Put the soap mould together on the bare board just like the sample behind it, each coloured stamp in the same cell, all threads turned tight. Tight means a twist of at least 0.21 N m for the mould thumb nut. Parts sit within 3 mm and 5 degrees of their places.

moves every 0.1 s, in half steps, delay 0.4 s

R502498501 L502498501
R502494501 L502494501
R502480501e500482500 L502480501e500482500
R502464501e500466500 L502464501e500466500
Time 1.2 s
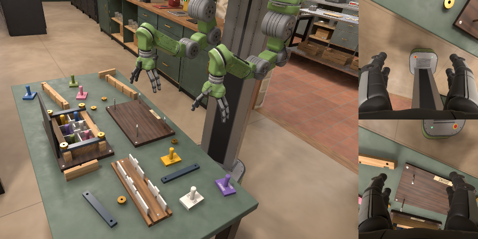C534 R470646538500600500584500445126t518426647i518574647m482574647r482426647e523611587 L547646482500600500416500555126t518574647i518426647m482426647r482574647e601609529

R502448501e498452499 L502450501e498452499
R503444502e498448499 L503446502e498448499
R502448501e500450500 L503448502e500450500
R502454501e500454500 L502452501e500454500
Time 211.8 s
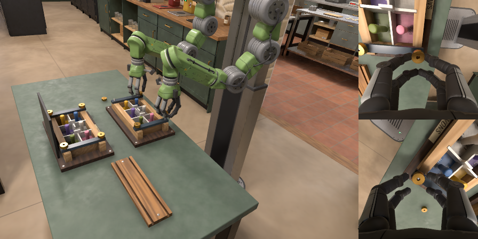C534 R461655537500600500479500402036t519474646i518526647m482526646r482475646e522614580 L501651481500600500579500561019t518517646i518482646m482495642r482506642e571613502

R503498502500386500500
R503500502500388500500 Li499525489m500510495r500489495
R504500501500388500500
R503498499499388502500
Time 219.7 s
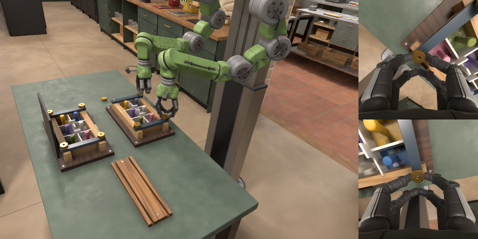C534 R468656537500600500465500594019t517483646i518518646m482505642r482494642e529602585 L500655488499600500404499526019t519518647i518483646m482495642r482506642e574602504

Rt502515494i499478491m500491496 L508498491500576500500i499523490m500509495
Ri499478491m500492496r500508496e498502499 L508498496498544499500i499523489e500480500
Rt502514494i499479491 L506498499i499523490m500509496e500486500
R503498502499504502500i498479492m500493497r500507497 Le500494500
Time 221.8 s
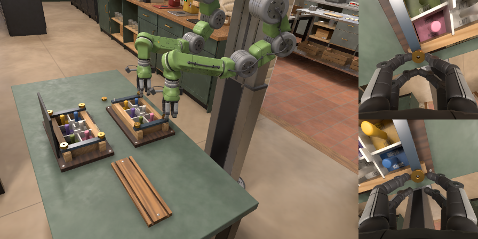C534 R468656537499600500471500596035t518475647i518525647m482521646r482479646e529602585 L503655485500600500481500598019t519517646i518482646m482495642r482506642e578596504

R503486499 Lt500492497i500511496m500504498r500496498
R502474501t500497500i500502500m500503500r500497501 Lt500499500i500501500m500501500r500499500
R499464502t500495500i500505500m500506500r500494501 Lt500501500i500499500m500499500r500501500
R496462502t500495500 Lt500502500i500499500m500498500r500502500
R481466504r500496500 Lt500502500i500499500m500498500r500502500
R458476508 L502500501500494500500t500503500i500498500m500497500r500503500
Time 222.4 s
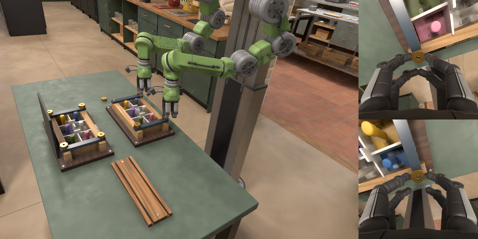C534 R468655537500600500471500596033t518475647i518525647m482524647r482476646e529602585 L503655485500600500481500598019t519517646i518482646m482495642r482506642e578596504

R426486513501498498500 L494496501500472500500t500507500i500492500m500487502r500512502
R403498519 L486492503500446500500t499506500m500485503r500514503
R383514522500498500500 L480490501500416500500i500496500m500486503r500513503
R375530524 L482492498500392500500m500491502r500508502
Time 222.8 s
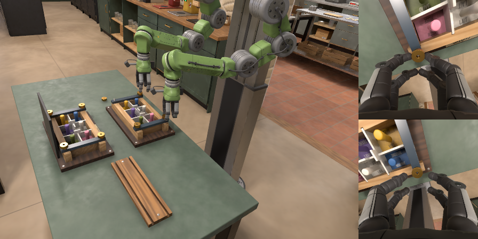C534 R467648538499600499471500596043t518470647i518529647m482530647r482471647e528599584 L503655485500600500481500598024t519519647i518479647m482493642r482508643e578596504

R377540525501498503500 L486494495502380501500r500505502
R388548523499498504500 L493496496499378502500m500497501r500503501
R410552519 L499498497500376500500
R435552514 L503498499500376500500
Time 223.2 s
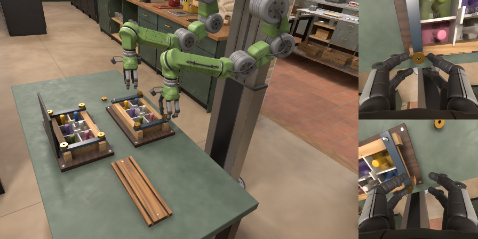C534 R448648541501600500470500595044t518470647i518530647m482530647r482470647e514597578 L501654485500600500449500586037t519526647i518473647m482479645r482521645e575597504

R466548508 L504498498500378500500
R486544503 L503498499500378500500
R497532501 L503498499500378500500
R501516498499498502500 L502498501500378500500
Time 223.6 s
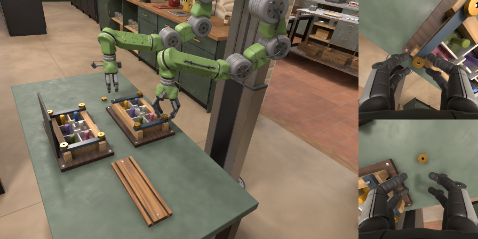C534 R425658545501600500469500595044t518470647i518530647m482530647r482470647e496596574 L498654485500600500401500517037t518526647i518473647m482475646r482526647e573600503

R503506499 L503500499500376500500
L502500501500376500500
L503498499500378500500
L502498501500378500500
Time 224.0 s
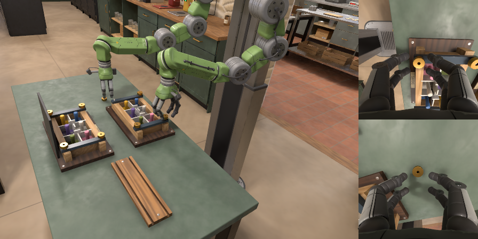C534 R420667546500600500469500595044t518470647i518530647m482530647r482470647e492598573 L499654484500600500423500436037t518526647i518473647m482474647r482526647e572604503

L503498499500378500500e494510498
L503500499500378500500
L501498496502376501500
L500498490501376503500
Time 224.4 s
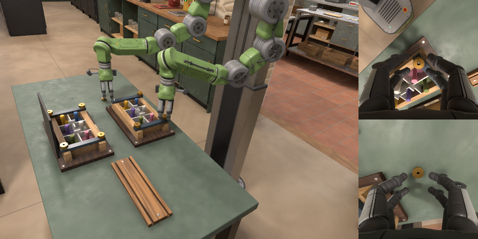C534 R420668546500600500468500595044t518470647i518530647m482530647r482470647e492598573 L499654484500600500499500400037t518526647i518473647m482474647r482526647e572608503

L501498484500378500500
L507500483500378500500
L513502485500378500500
L518504491500382500500
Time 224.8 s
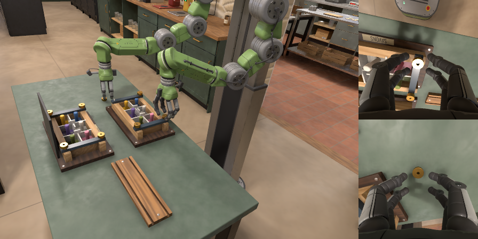C534 R420667546500600500468500595044t518470647i518530647m482530647r482470647e492598573 L498654484500600500575500434037t518526647i518473647m482474647r482526647e571610502

L517506500500400500500
L514508505500424500500t500497500i500503500m500503500r500497500
L508504503500456500500t500491500i500509500m500508500r500491500
Lt500495500i500504500m500503500r500497500
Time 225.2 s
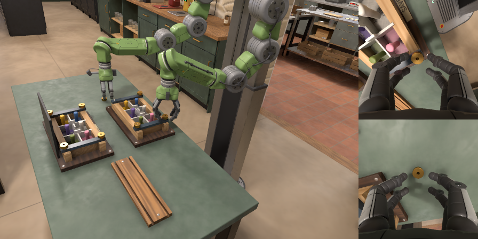C534 R420668546500600500468500595044t518470647i518530647m482530647r482470647e492598573 L499654481500600500599500515037t518526647i518473647m482474647r482526647e570614502

L503500499t500492497i500512496m500512496r500488496
Lt500498500i500503500m500502500r500498500
Lt500496500i500501500m500504500r500496500
L502498501500504500500t500502501i500499501m500501502r500499502
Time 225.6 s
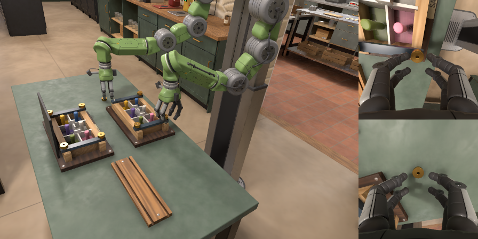C534 R420667546500600500468500595044t518470647i518530647m482530647r482470647e492598573 L502655481500600500576500565031t518523647i518476647m482477647r482523647e572616502

L500500500500526500500m500503501r500497501
L495500497500556500500t500492497i500513496m500510497r500490496
L489500495500588500500t500481492i500527488m500522489r500478488
L486498495500610500500t500475488i500536481m500529482r500470482
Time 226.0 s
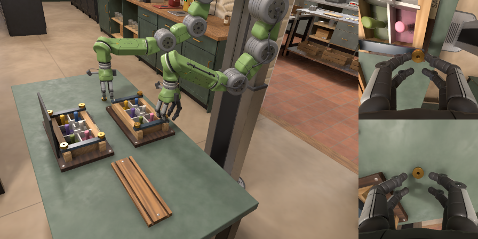C534 R420668546500600500468500595044t518470647i518530647m482530647r482470647e492598573 L501655481500600500575500566022t518518647i518480647m482483646r482517646e572616502

L484498499500620500500t500479490i500532484m500520488r500480489
L483498503500622500500t500480491i500531485m500517491r500483492
L484496509502622501500t500481492i500530487m500515493r500485493
L487496513502622501500i500529487
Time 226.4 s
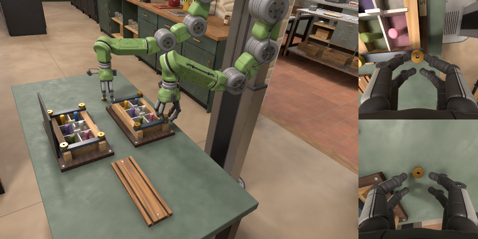C534 R420668546500600500468500595044t518470647i518530647m482530647r482470647e492598573 L500655480500600500593500536019t518516646i518481647m482492643r482507643e571615502

L489498517500622500500t500482492i500528488m500514493r500486493
L492498519500624500500t500483492i500526488m500513493r500488494
L497498522500624500500t500484493i500524489m500511494r500489495
L501498523502624501500i500523490m500510495r500490495
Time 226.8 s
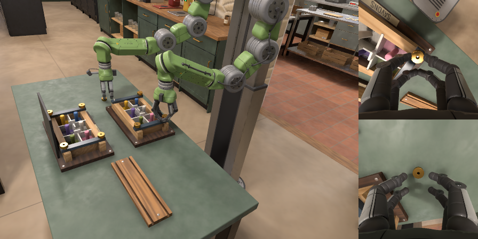C534 R420668546500600500468500595044t518470647i518530647m482530647r482470647e492598573 L496655480501600500589499454018t518515646i518481646m482494642r482505642e568612501

L506498523502622501500t500485494i500522491r500491496
L510498521500622500500i500521491m500509496
L514498519500622500500
L518498517500622500500
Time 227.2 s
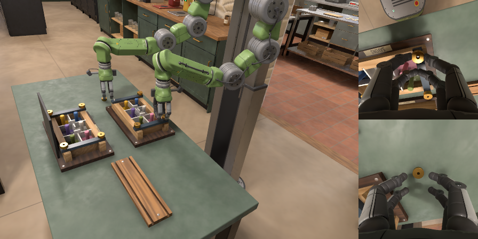C534 R420668546500600500468500595044t518470647i518530647m482530647r482470647e492598573 L494655483500600499522499402018t518516646i518482646m482494642r482505642e567610502

L520498513500622500500i500519492m500508496r500492496
L522498510500622500500t501485494
L525498505501624498500
L525498502498622499500i500518493r500493497
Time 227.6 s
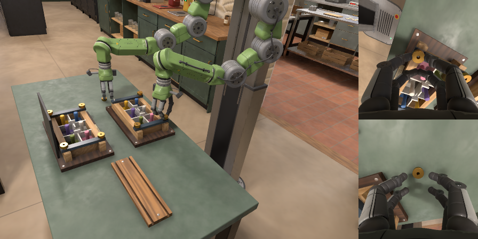C534 R420668546500600500468500595044t518470647i518530647m482530647r482470647e492598573 L495655487500600500440499420019t518517646i518482646m482494643r482505642e569607503

L524500497498622499500
L523498491500622500500
L521498487501622498500
L517498485500618500500t499486495m500507497
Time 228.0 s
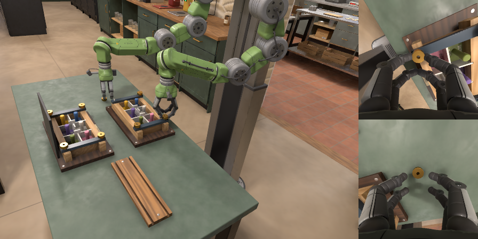C534 R420668546500600500468500595044t518470647i518530647m482530647r482470647e492598573 L498655489500600500400500494019t519517647i518482646m482494643r482505642e573605504

L512498486498600499500i500518493r500494497
L510498490500576500500
L507498493500544500500i500518493m500506497
Lt500488495i500517493r500495498
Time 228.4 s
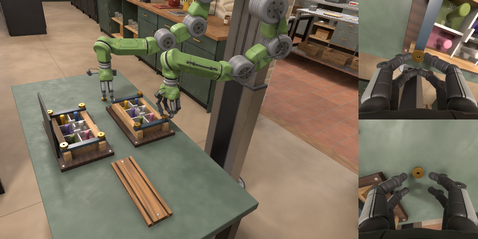C534 R420668546500600500468500595044t518470647i518530647m482530647r482470647e492598573 L502655488500600500431500572019t519517646i518482647m482494643r482505642e577602504

Li500516494m500505498r500496498
Lm500504498
hold
Lt499489495
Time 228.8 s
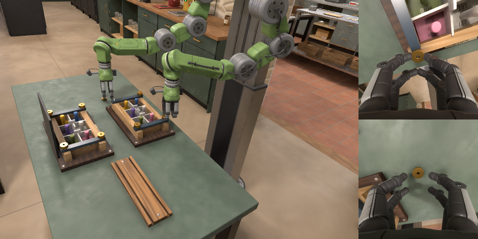C534 R420668546500600500468500595044t518470647i518530647m482530647r482470647e492598573 L503655485500600500480500598019t519516647i518482647m482494643r482505642e578599504

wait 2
Lt500487495i501517493m500506497r500495498
Rt500502500i500497500m500497500r500503500 Lt500489496i501514495
R504502501t500504499i500495499m500494499r500505499 Lt500496498i500506498m500502499r500498499
R504508501502502501500t500502500i500498500m500498500r500502500 Lt500501500i500499500m500499500r500501500
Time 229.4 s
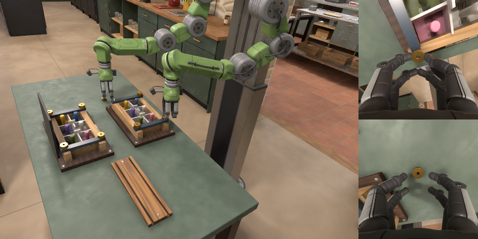C534 R420668546500600500468500595044t518470647i518530647m482530647r482470647e492598573 L503655485500600500481500598019t518517646i518482647m482493643r482506643e578599504

R504518501t500504499i500494499m500494499r500505499 Lt500501500i500499500m500498500
R503524499t500500501i500501500m500501500r500499500 Lt500502500i500498500m500498500r500502500
R503522499i500501500 Lt500502500i500498500m500498500r500503500
R501514498t500501500i500499500m500498500r500501500 L500498500500496500500t500505500i500495500m500493501r500507501
R502508501t500507499i500492500m500492500r500508500 L494496501500476500500t500508500i500494500m500487503r500514503
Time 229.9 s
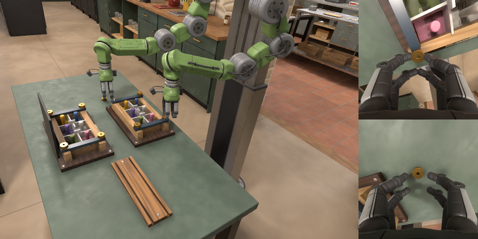C534 R420669546500600500468500595038t518473646i518527646m482526646r482473646e492598573 L503655485500600500481500598021t519517646i518481647m482493643r482506643e578599504

Rt500513499i500489500m500488500r500511500 L489492502500450500500t500505500i500496500m500486503r500514503
Rt500511500i500490500r500511500 L486490500499418502500m500489502r500512502
Rt500505499i500492498m500491498r500508498 L482492498499392502500r500507501
Rt500513494i500478490m500481491r500519491 L488494497500380500500m500497501r500504501
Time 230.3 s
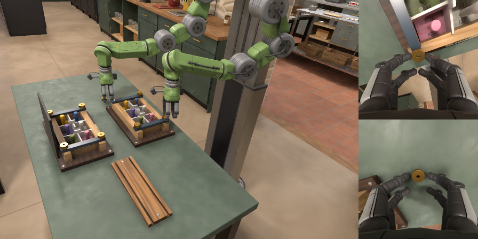C534 R420673546500600500469499595037t518473647i518526646m482526646r482473646e492599573 L503655485500600500480500598026t519521647i518478647m482490643r482509643e578599504

Rt500521488i500467482m500471483r500528484e498502499 L492496494500376500500e486496495
Rt500520490i500471485m500478487r500522488 L498498496500378500500
Rt500522490i500469485m500482491r500517491 L501498498500378500500m500499500r500501500
Rt500522490i500468484m500481490r500518491 L503500499500378500500
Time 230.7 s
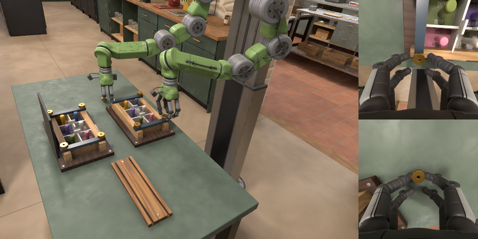C534 R420673546500600500469500595021t518482647i518519647m482515646r482485646e492600573 L500654485500600500434500575036t519526647i518474647m482476646r482523646e575601504

R503496499t500523490i500467483r500519490 L503500499500376500500
R503480499 L503500499499378502500
R503462499500498500500t500522490i500468484m500482490r500518490 L503500499499378502500
R507442493500494500500t500521491i500469485m500483491r500517491 L502498501500378500500
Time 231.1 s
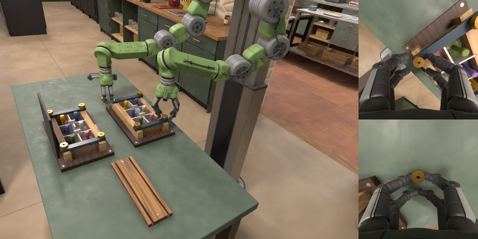C534 R420674546500600500469500595018t518483645i518517646m482505641r482494641e492600573 L498653484500600500400500498036t519526647i518474647m482475647r482525646e573602503

R517434482500490500500t500520491i500470486m500484491r500516492 L502498501502378501500
R531426461500478500500i500471487m500485492 L503498499502378501500
R546426439501464498500t500519492i500472487r500515493 L503500499500376500500
R560430420501452498500m500486493r500514493 L503498499500378500500
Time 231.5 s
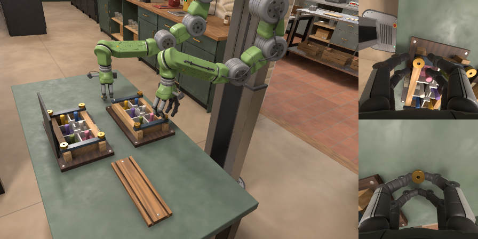C534 R420670546499600500468500595018t518483646i518517646m482505642r482494641e492599573 L499654484500600499437499422035t519526647i518474647m482474647r482526646e572606503

R568440411501446498500t500518492i500473487r500513493 L503498499500378500500
R562458419501450498500i500474488m500487493e521472473 L501500496502376501500
R551476436499460497500t500517493i500474489m500488494r500512494e515476478 L500500490500376500500
R531494461499474497500i500475489 L502498487500378500500
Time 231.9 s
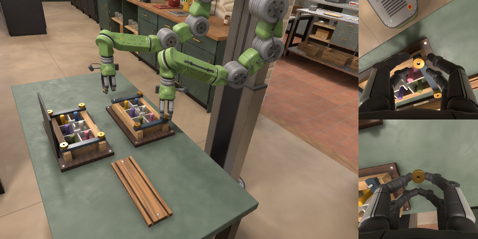C534 R425656539499600500455500589018t518483646i518517646m482505642r482494642e496596571 L498654484500600500518500402035t519526647i518474647m482474647r482526646e571609503

R517506482 L504498483500378500500
R506510495500496500500r500511495 L512502486500378500500
R504514498t500516493m500489494 L517504490500380500500
R503512499i500476489 L517506500499398502500
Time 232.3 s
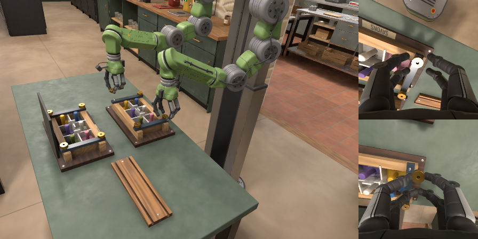C534 R437647523499600500428499569018t518483646i518517646m482505642r482494642e501591566 L498654483500600500587500451035t519526647i518474647m482474647r482526646e570612502

R502508501i500476490m500489495 L514508505499422502500t500498500i500504499m500502500r500498500
L508506506500454500500t500492500i500509499m500508500r500493500
R502500501 Lt500489500i500511499m500512500r500489500
Lt500497499i500505499m500505499r500496499
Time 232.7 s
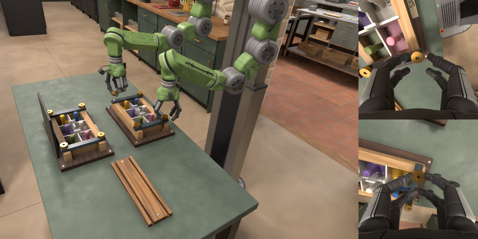C534 R439649521500600501424499565018t518483646i518517646m482505642r482494642e502592566 L500654480500600500594500534035t519526647i518474647m482474647r482526646e570615501

Lt500492496i500515494m500514494r500486495
Lt500484492i500527487m500524488r500476488
R503498502i500477490m500490495r500510495 L504500501500502500500t500477489i500535481m500530483r500469483
L501498498500524500500t500478489m500522487r500477487
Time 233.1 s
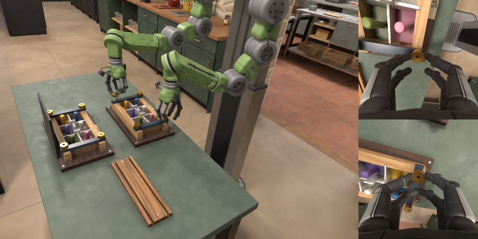C534 R439651521500600500424500565018t518483646i518518646m482505642r482494642e501592566 L501655481500600500575500566023t519519647i518480647m482480647r482521646e571617502

L497498498500552500500t500475488i500537480m500521488r500479488
L491498496500584500500r500479489
L488498497500608500500
L484498499500622500500t499477489
